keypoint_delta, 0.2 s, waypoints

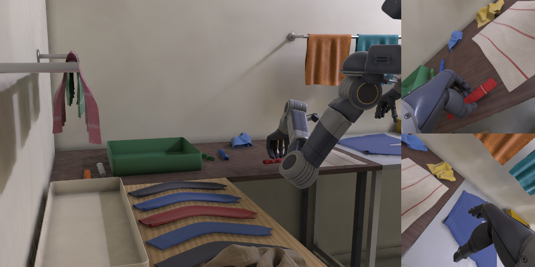R 794 294 1886, 0 100 0, -26 0 97, 96, tips 15 -12 123, 21 106 124, 4 106 125, -13 107 122, -28 104 102. L 316 424 1690, 0 100 0, 32 0 -95, 20, tips 16 -21 125, 22 -57 126, 4 -56 125, -13 -54 121, -27 -52 110. Base. Camera 468, 0 19 98, 100 0 0

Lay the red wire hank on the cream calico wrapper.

R500500500 L527489523495499516505499488t502476494i499513495m500505498r500503499l500500500
